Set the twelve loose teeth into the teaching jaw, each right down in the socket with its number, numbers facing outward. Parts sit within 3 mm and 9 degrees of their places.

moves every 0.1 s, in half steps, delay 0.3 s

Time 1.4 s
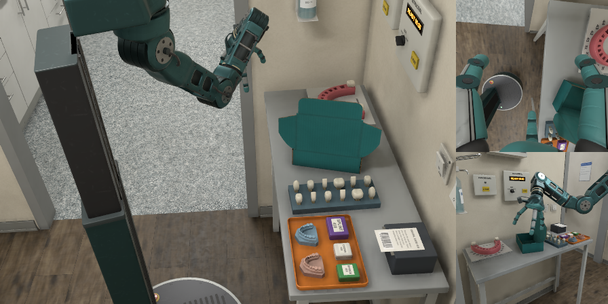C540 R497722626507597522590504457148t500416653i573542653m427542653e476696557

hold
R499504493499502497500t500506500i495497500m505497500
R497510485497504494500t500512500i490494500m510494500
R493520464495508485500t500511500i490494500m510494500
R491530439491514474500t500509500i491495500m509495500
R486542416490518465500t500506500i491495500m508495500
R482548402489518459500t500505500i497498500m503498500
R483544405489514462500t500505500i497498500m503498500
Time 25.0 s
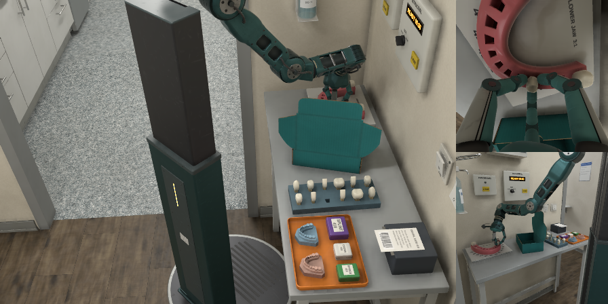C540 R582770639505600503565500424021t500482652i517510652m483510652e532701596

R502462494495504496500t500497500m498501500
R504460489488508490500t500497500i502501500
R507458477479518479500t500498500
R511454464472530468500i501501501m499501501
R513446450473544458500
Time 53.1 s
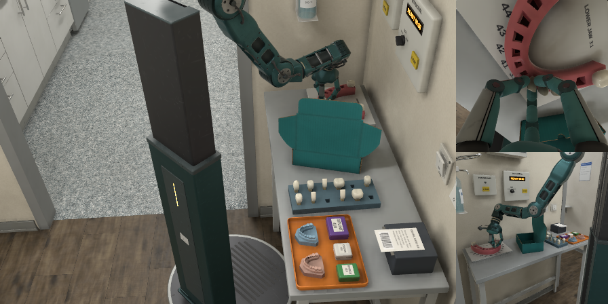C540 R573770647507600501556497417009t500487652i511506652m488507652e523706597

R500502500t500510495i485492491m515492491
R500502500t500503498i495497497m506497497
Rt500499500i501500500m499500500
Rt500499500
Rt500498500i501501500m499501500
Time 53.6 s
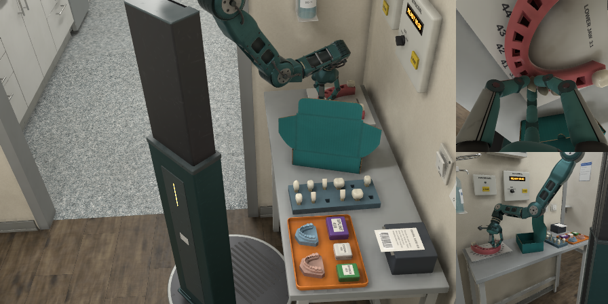C540 R573770647507600500556497417010t500487652i511507652m488507652e523706597

Rt500498500i502501500m498501500
Rt500498500
R500500500i502501500
R500498500
R500490500
R500482500
R500472500
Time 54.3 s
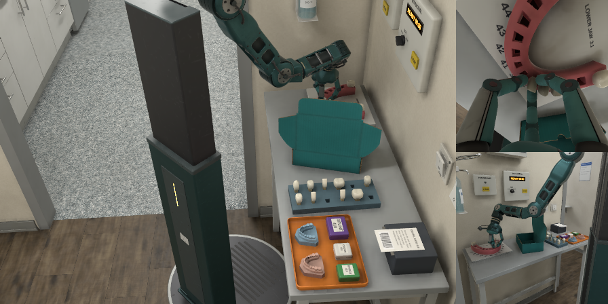C540 R573770647507600500556496417017t500483652i515508652m485509652e523706597

R501464498498502499500t500499500m499500500
R500460492494504498500i501500500
R501456484489508495500
R501450469478518489500t500499500
R504444453472528483500
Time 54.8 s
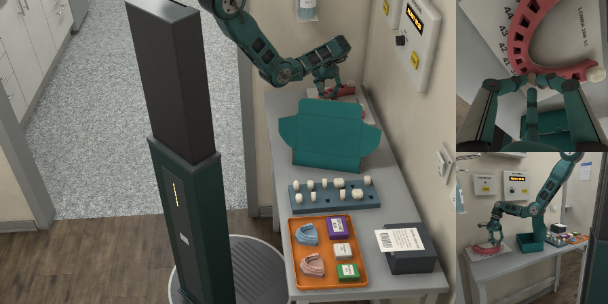C540 R573763646507600499555496417018t500483652i515509652m485509652e523706597

R504436440467540477500
R503432430467550471500
R502428425473558467500
R502428423479560464500
R501428423486562462500
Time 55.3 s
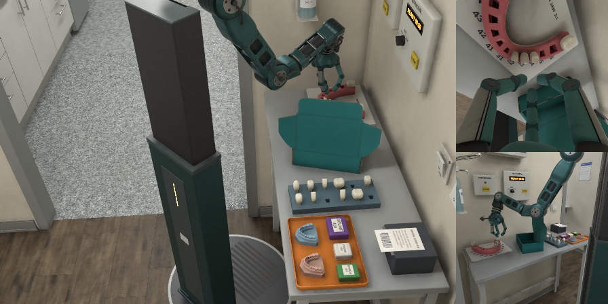C540 R574748634518595475531470410020t500481652i516509652m484509652e517709597

R501430423491562460500
R499430422498562460500
R499430420500562458500
R498432418503560457500
R497432415505558456500
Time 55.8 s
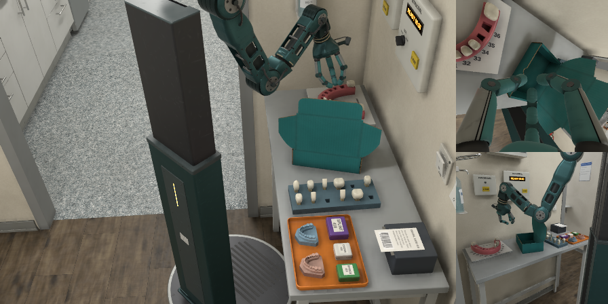C540 R575729613526583450468459415020t500481652i516509652m484509652e511712593

R495434413508556454500
R494436408507554456500
R492440403505552457500
R490444397502550461500
R486454389498548466500
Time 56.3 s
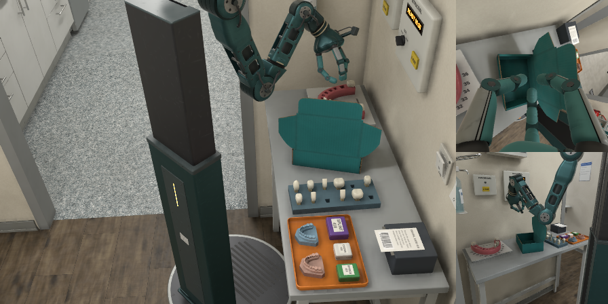C540 R573711591528576441418487444020t500481652i516509652m484509652e507714589

R482468382496546474500
R479486377492540485500
R475504375494534498500
R472530381499526510500
R471554391507518519500
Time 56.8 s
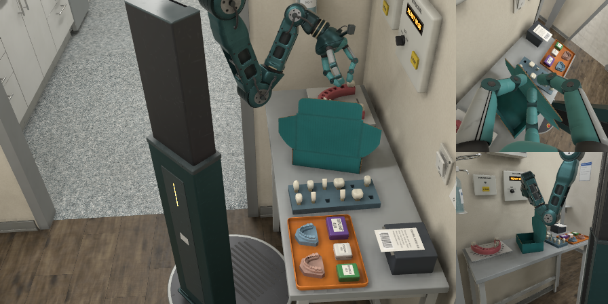C540 R569699562522569431402516485020t500481652i516509652m484509652e504716582

R467576408516506524500
R466592425523498528500
R465604443525488528500
R465608456527480527500
R466614469528474523500
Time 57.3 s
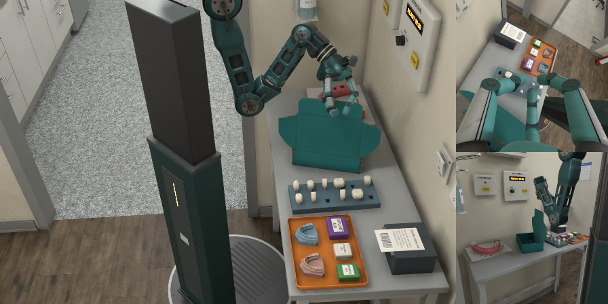C540 R561712534501575433400503502020t500481652i516509652m484509652e496717573

R467616477530470519500
R469614486528470513500
R472604489525474506500
R475588492521480500500
R480570496516486495500
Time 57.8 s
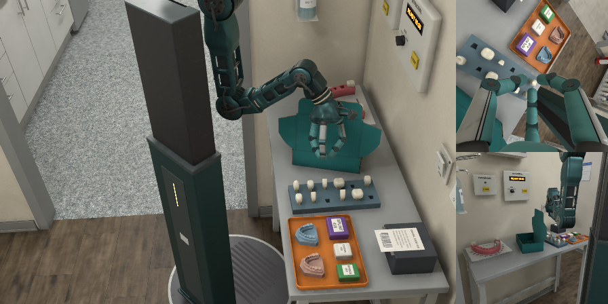C540 R552742525494588453404482480020t500481652i516509652m484509652e484718574

R485548500510492495500
R492528500507496496500
R496512499
hold
hold
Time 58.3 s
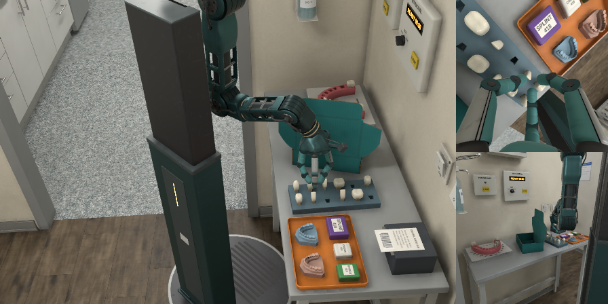C540 R546761524500594466407488464020t500481652i516509652m484509652e480718578

hold
R501506498
R499516496
R499526496
R501532498
R500532500
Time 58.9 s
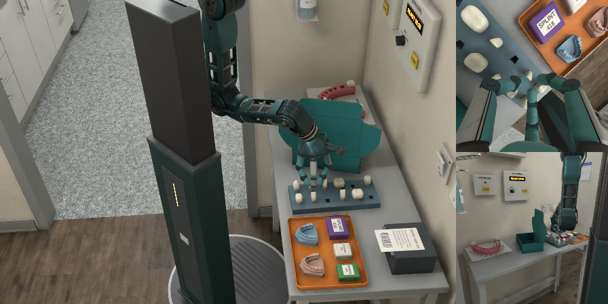C540 R546763523501595468407489464020t500481652i516509652m484509652e480718578

R500530500
R500524500
R500516500
hold
hold
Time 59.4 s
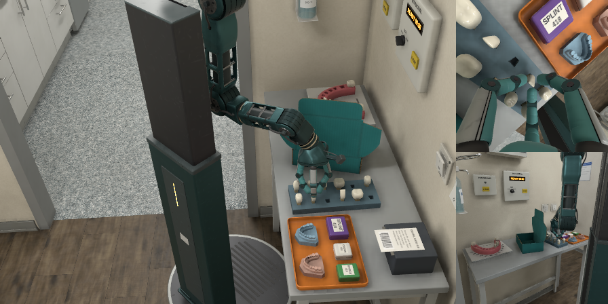C540 R546771523501595468407489464020t500481652i516509652m484509652e480718579

hold
Rt500504500i496498500m504498500
hold
Rt500504500i496498500m504497500
Rt500504500i496498500m505497500
Rt500504500i498499500m505497500
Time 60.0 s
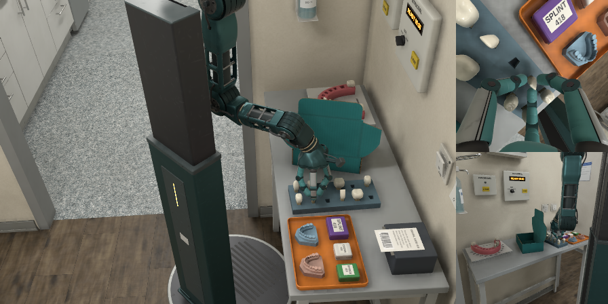C540 R546772523501595468407489464016t500483652i514508652m486508653e480718579

Rt500502499i496497498m505497497
Rt500508495i488493492m512493492
Rt500510494i485491490m514492490
R500498500i486492491
R500494500i487492492
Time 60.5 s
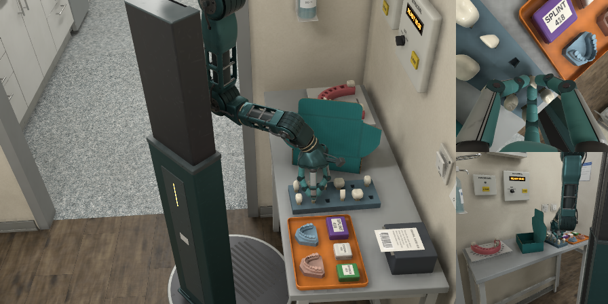C540 R546772523501595468407489464010t500486652i512507653m489506653e480718579

R500486500i486492492
R500478500m514492491
R500474500
R500476500t500510495i485491491m515492491
R500482500
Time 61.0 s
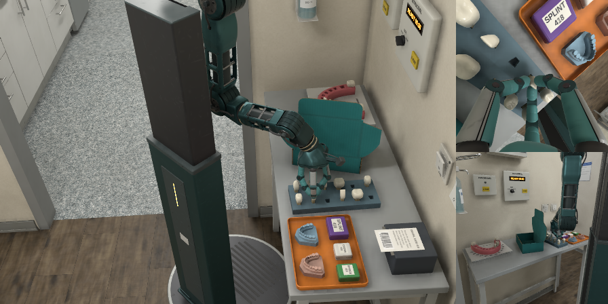C540 R546770523501595468407489464008t500488651i511507652m490506652e480718579

R500490500i484491490m515491490
Rt500511494m516491490
R500498500
Ri483490489m517491489
Rt500511494
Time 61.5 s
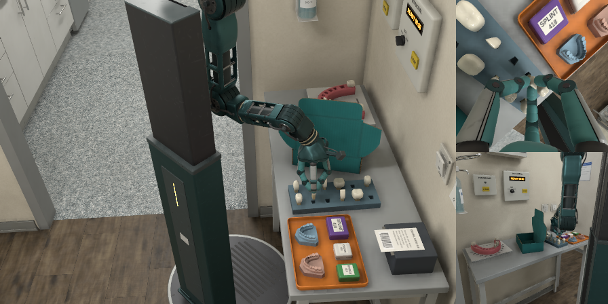C540 R546765523501595468407489464008t500488651i511506652m490506652e480718579

Rm517491489
R500496500t500512494i482489488m518490488
R500490500
R500480500t500512493m519490487
R500472500i481489487
R504464501499498498500
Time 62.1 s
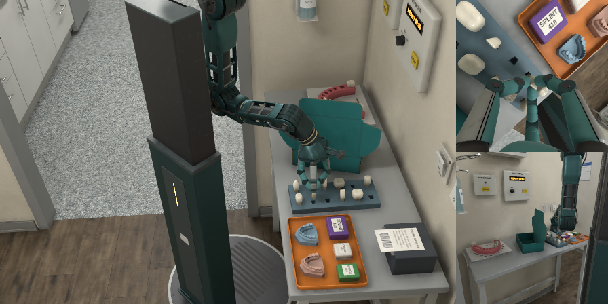C540 R546765523501595468408489464008t500488651i511506652m490506652e480718579

R512458502499498496500
R525448506499496491500
R543436511496494484500
R557422518496492478500
R566410522496490472500
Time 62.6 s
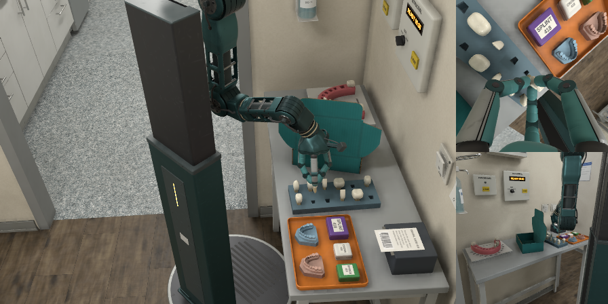C540 R548756523504594467408491463008t500488651i511506652m490506652e482718577

R573402527495488467500
R577400530493486467500
R576398532493484467500m519490488
R575400535495484467500
R573402541495484467500m519491488
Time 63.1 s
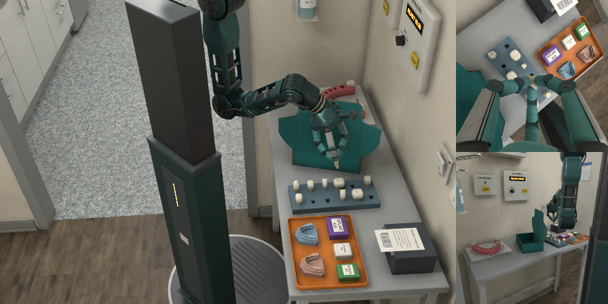C540 R565733529529589465411510455008t500488651i511506652m490506652e487718573

R573406549495482467500m519491488
R570416565499478470500m519491488
R562430584501476475500m519491488
R550454603501472482500m519491488
R533486617500468492500m519491488
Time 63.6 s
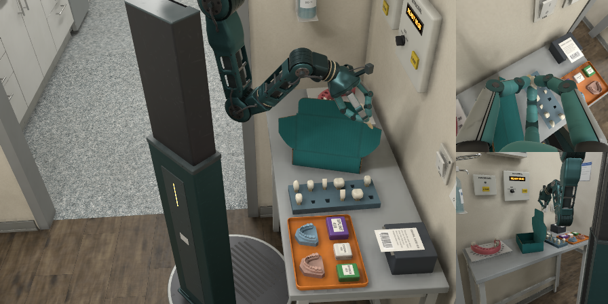C540 R585707540558575467426532441008t500488651i511506652m490506652e499717568

R513516623499466504500m519491488
R498536623494464513500m519491488
R487550617490464518500m519491488
R480560613490462520500m519491488
R476564612487462521500m519491488
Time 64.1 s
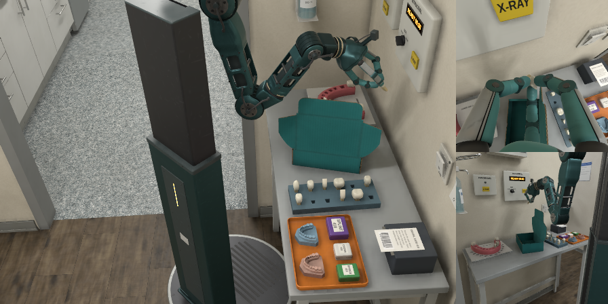C540 R595701569570570485447537424008t500488651i511506652m490506652e502717572

R475564609485460521500m519491488
R472566606483458520500m519491488
R470566604482458519500m519491488
R468568603482458518500m519491488
R467568601482456518500t500512494m519491488
